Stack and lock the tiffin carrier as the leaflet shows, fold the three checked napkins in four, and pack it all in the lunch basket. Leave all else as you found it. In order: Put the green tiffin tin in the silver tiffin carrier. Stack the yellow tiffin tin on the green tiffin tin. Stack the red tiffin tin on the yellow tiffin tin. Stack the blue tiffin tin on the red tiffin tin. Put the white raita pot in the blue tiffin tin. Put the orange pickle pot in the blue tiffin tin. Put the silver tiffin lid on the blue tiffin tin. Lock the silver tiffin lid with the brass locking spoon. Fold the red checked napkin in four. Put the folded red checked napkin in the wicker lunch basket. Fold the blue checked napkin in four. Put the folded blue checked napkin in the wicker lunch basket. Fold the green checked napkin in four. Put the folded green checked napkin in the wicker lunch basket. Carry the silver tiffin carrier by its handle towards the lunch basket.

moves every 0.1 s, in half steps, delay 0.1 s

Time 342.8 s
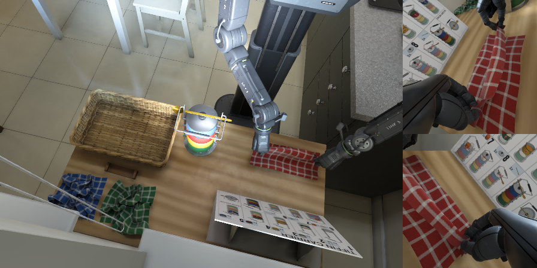C565 R570751354505598521503521402000t516540602i520550606m505543604r492536547l482535543e532678430 L627751342504598521579484559000t513464603i520453605m505454605r492464547l482465543e673639363

R490466471476508506500 L492466469475500505500
R490468468475508508500 L492468467475500505500
R489472467476508506500 L490470465478500505500
R488476461483506504500 L491476461483500504500
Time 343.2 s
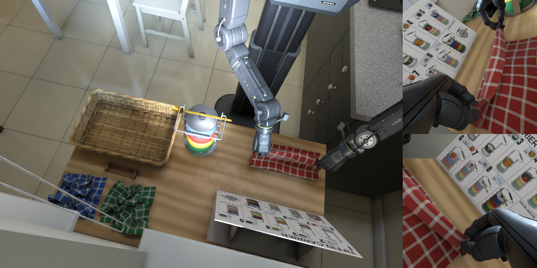C565 R568745348502600507498507400000t516539603i520550606m505543604r492536547l482535543e533679432 L626745336502600507580494560000t513464603i520453605m505455605r492464547l482465543e679639368

R488480458 L488480458
R488486456 L488486456
R488490456 L486488454
R486490454 L486490454
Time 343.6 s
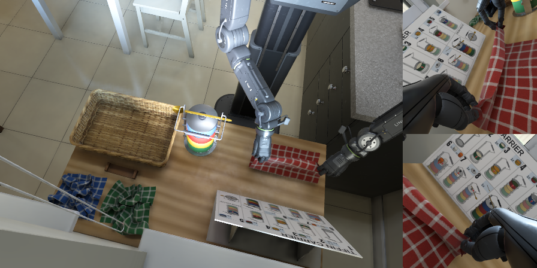C565 R566742341500600500495500400000t516539603i520550606m505543604r492536547l482535543e533678429 L624742328500600500580500561000t513464603i520453605m505455605r492464547l482465543e679639367

R486490454 L489490454
R488490456 L489490454
R488492456e496486452 L488492456
R489496457e489482448 L488494456
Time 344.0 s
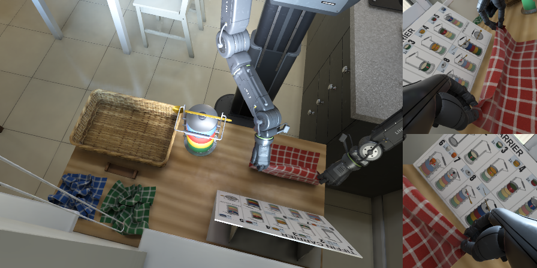C565 R564741332500600500495500400000t516539603i520550606m505543604r492536547l482535543e534676421 L622741320499600500580500561000t513464603i520453605m505455605r492464547l482465543e674637363

R490502460e485480446 L488502461
R490514471e492482457 L492514472
R493524484e496486465 L494526485
R497532495e497486469 L497532495
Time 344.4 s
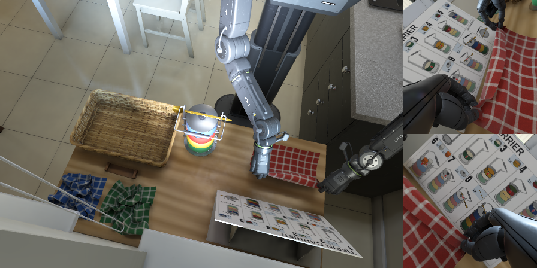C565 R563741325500600500495500400000t516539603i520550606m505543604r492536547l482535543e532673413 L621741312500600500580500561000t513464603i520453605m505455605r492464547l482465543e668638360

R498534499e497486469 L498534499
R499534504e496486473 L499534504
R499532510e497490479 L502534513
R500526521e492496494 L503526521
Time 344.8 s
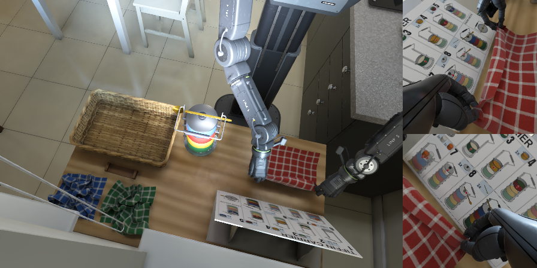C565 R563748324500600500495500400000t516539603i520550606m505543604r492536547l482535543e531671407 L620748312499600501580500560000t513464603i520453605m505455605r492464547l482465543e663646362

R504518529e491502508 L507518529
R506512536 L507510535
R509510539 L509508539
R509508539 L509508539
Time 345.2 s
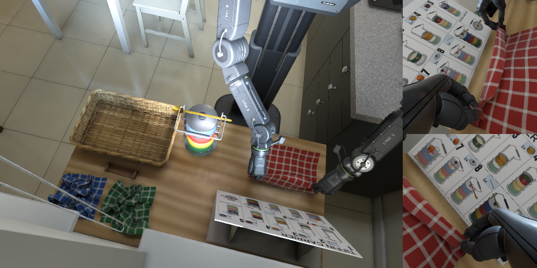C565 R564751328500600500495500400000t516539603i520550606m505543604r492536547l482535543e530672409 L621751315500600500580500561000t513464603i520453605m505455605r492464547l482465543e665648365

R507508538 L509508539
R507508538504496498500 L507508538504500498500
R506510536507490498500 L507508538508500496500
R507508538511488496500 L509508536511500496500
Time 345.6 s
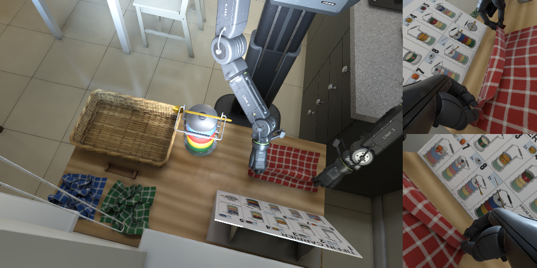C565 R565753334500600501496501400000t516539603i520550606m505543604r492536547l482535543e529674414 L623753322500600501580500561000t513464603i520453605m505455605r492464547l482465543e669649368

R506510536512486495500 L507508535513500498500
R506508536512486495500 L509508536513500498500
R507508535511486496500 L509508536513500498500
R507508535511490496500 L507508535513500498500
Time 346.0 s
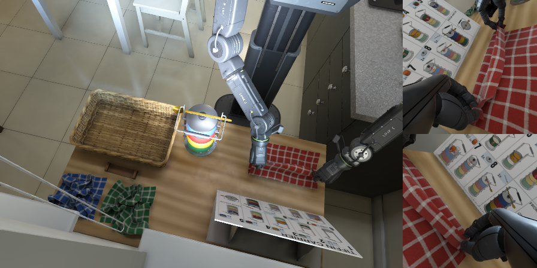C565 R567755340502600507504507400000t516539603i520550606m505543604r492536547l482535543e526674416 L624755328502600507579494560000t513464603i520453605m505455605r492464547l482465543e669647367

R507510532510492498500 L507508532510500498500
R508510531 L505508531
R508510528 L507508529
R506510526 L506508526
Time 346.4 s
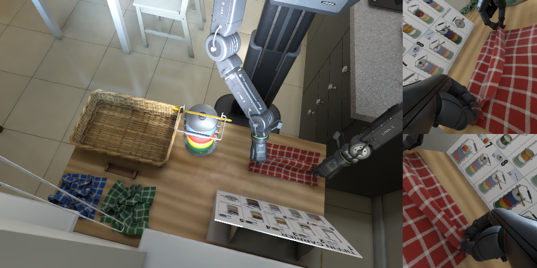C565 R568757347503599513509513401000t516539603i520550606m505543604r492536547l482535543e525675418 L626757334503599514579489560000t513464603i520453605m505455605r492464547l482465543e670647367

R504510527 L506510526
R504508527 L506510526
R505510525 L505510525
R505508522 L505508522
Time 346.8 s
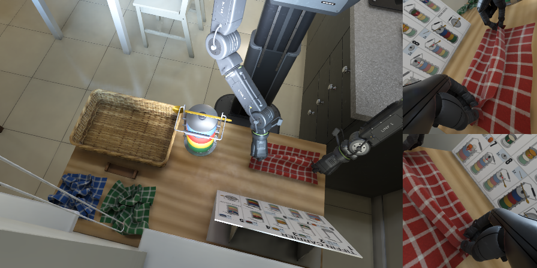C565 R569758350503599513510513401000t516539603i520550606m505543604r492536547l482535543e525676420 L627758338503599514579489560000t513464603i520453605m505455605r492464547l482465543e672648369

R504506517 L504506517
hold
L500500506
hold
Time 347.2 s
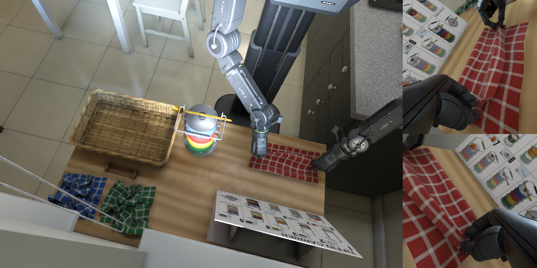C565 R570760353503599513509513401000t516539603i520550606m505543604r492536547l482535543e526676422 L628760341503599514579489560000t513464603i520453605m505454605r492464547l482465543e673649372

R497500503
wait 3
R500500506497498500500 L499500507497500500500
R501502508494496500500 L499502510496500502500
R501504514489496501500 L500504516492500504500
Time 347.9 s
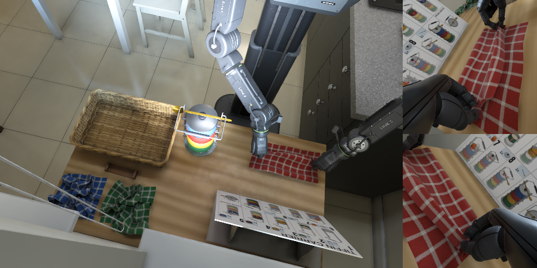C565 R570760354503599513510513401000t516539603i520550606m505543604r492536547l482535543e526677423 L628760341503599513579490560000t513464603i520453605m505454605r492464547l482465543e673650372

R501506517486494501500 L503504518489500504500
R503506521483494501500 L503506521486500504500
R503508521482492503500 L504506519485500503500
R503508521485494503500 L504506519485500503500
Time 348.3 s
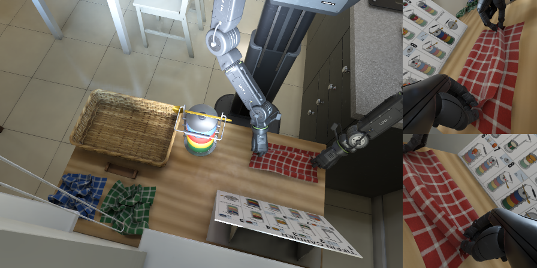C565 R571761356501600506513506401000t516539603i520550606m505543604r492536547l482535543e525677427 L628761344501600508579495560000t513464603i520453605m505455605r492464547l482465543e676653379

R503508518489494501500 L504506519486500504500
R503506515 L506506518
R501506514 L506504515
R501504511 L502504513497500500500
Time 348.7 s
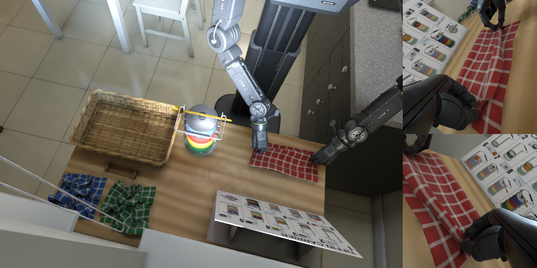C565 R571762358500600498516498401000t516539603i520550606m505543604r492536547l482535543e526678431 L629762347499600500580501561000t513464603i520453605m505455605r492464547l482465543e679657388

R499504510 L501504511
R499504510 L499502510
L499502510
Rt497502499i499492498m500499500r500500501l500500501 L499500507
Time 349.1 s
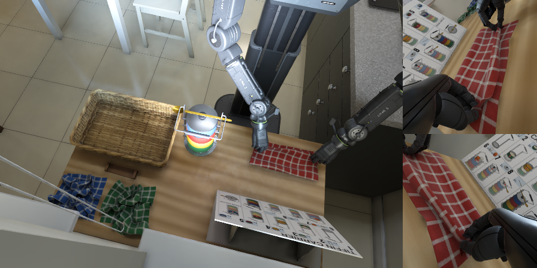C565 R572763360500600498517498401000t516539603i520550606m505544604r492536547l482535543e526678432 L630763348499600499580502561000t513464603i520453605m505455605r492464547l482465543e679658391

R498502506t497495501i499496499m500503501r500499505l500499503 Lt500494498
R498502506t496491502i500500499m500505501r500497506l501498506 L502500504t500497499i500503499m500502499r500501501l500500501
R498502506t496492501i500500499r500499506l500499504 Lt499503501i500499500m501498500r500503503l501502502
Rt497490501i500504499m500506500 Lt499507501i500497500m501495500r500502507l500501504
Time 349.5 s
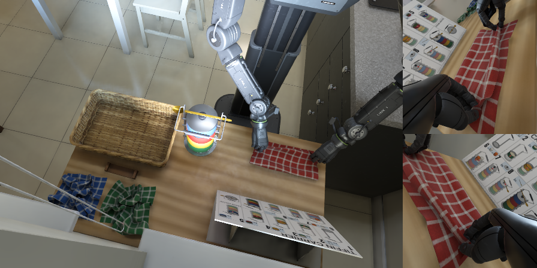C565 R572763361500600498517498401000t515535604i520548606m505546605r492534551l482533546e526678432 L630763349499600499580502561000t514464603i520453605m505455605r492464547l482465543e679658391

R498500506i500502500m500503500r500500503l500500501 L502498504t499507501l500501503
Rt499491500i500504500m500504500l500500501 L502498504t499507501i500496501m500495501r500500504
R498498506m500503500r500500501l500500501 L502498504r500500502l500500501
R499498504t500493500i500504500m500504500l500500501 L502498504t500504500i500497500m500497500l500500501
